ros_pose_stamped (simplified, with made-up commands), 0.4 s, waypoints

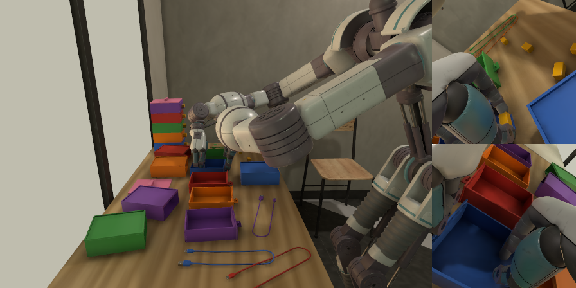R 695 -204 24, -2 1 -100, 9 100 0, 3, tips 22 41 153, 24 75 155, 9 54 93. L 575 -199 40, 12 -5 -99, 4 100 -5, 9, tips 21 -37 153, 23 -77 154, 9 -56 79. Base. Camera 591 970 509, 3 -95 -31, -100 -2 -3
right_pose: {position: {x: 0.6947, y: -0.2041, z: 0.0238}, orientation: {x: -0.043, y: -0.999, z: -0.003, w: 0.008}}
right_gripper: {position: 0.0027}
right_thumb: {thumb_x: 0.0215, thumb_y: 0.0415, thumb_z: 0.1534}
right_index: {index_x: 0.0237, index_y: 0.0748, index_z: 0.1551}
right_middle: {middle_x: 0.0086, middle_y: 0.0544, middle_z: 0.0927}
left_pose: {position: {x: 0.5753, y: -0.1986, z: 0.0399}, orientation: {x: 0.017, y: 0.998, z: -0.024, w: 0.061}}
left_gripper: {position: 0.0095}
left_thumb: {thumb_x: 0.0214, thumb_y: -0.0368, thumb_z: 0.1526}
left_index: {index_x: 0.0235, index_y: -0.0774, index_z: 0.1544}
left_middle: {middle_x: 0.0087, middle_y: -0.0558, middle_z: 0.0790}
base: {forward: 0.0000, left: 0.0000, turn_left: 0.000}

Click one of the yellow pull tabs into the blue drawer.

right_pose: {position: {x: 0.6942, y: -0.2044, z: 0.0197}, orientation: {x: -0.045, y: -0.999, z: 0.003, w: 0.008}}
right_gripper: {position: 0.0044}
right_thumb: {thumb_x: 0.0216, thumb_y: 0.0413, thumb_z: 0.1535}
right_index: {index_x: 0.0229, index_y: 0.0805, index_z: 0.1559}
right_middle: {middle_x: 0.0080, middle_y: 0.0544, middle_z: 0.0933}
left_pose: {position: {x: 0.5757, y: -0.1982, z: 0.0391}, orientation: {x: 0.017, y: 0.998, z: -0.023, w: 0.060}}
left_gripper: {position: 0.0106}
left_thumb: {thumb_x: 0.0214, thumb_y: -0.0356, thumb_z: 0.1526}
left_index: {index_x: 0.0235, index_y: -0.0785, index_z: 0.1545}
left_middle: {middle_x: 0.0087, middle_y: -0.0551, middle_z: 0.0796}
base: {forward: -0.0010, left: 0.0000, turn_left: 0.000}
